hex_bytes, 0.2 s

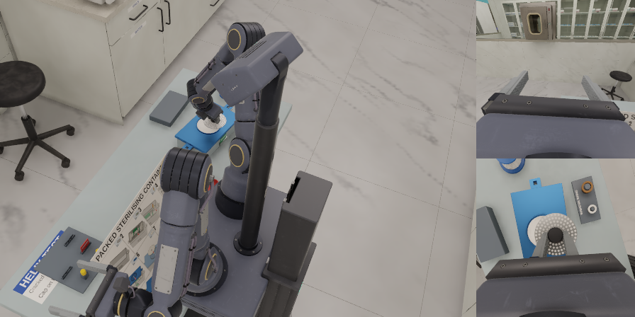R -13 1278 1280, 26 91 33, 78 0 -62, 29. L -312 1003 453, -96 7 26, 27 10 96, 110. Base. Camera 1421, 5 76 65, 100 -6 0

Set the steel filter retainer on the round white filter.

8026C290A90F7F7594FED801804803800800800000800800800
